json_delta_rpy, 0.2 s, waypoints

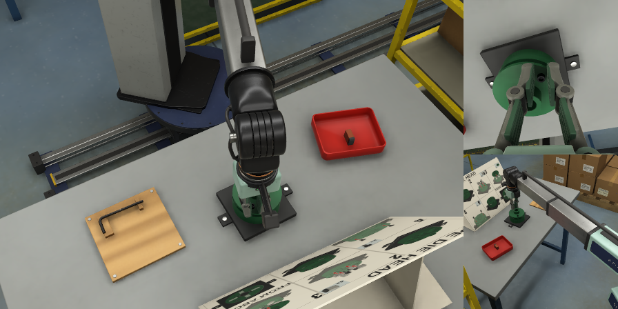R 392 -855 73, 0 0 -100, -88 -48 0, 14. Base. Camera 461 -1328 944, -13 55 -83, 97 24 1

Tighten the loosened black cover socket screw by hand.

{"arm": {"position": {"x": -3.6, "y": -0.7, "z": 0.3}, "rotation": {"roll": 0.0, "pitch": 0.0, "yaw": -31.9}, "grip": 0.00}, "base": {"forward": 0.1, "left": 0.1, "turn_left": 0.0}}
